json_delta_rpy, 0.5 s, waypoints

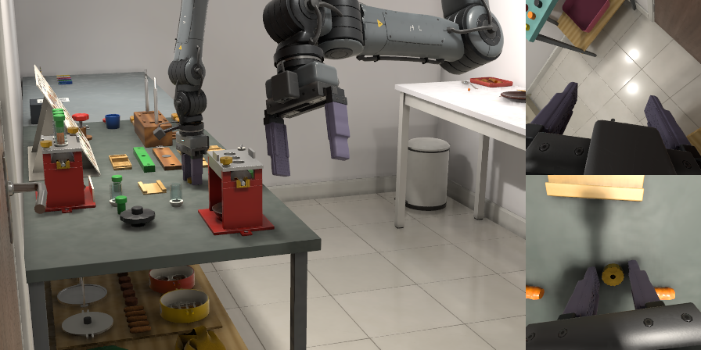R 194 -495 15, 0 0 -100, -2 -100 0, 41. L 527 493 327, 18 44 -88, 29 -88 -37, 94. Base. Camera 1136 1326 593, -52 -81 -27, -84 54 0

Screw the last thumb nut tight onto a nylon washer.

{"right": {"position": {"x": -0.1, "y": 0.4, "z": -0.2}, "rotation": {"roll": 0.0, "pitch": 0.0, "yaw": -0.1}, "grip": 0.01}, "left": {"position": {"x": 0.1, "y": -0.2, "z": 0.1}}}
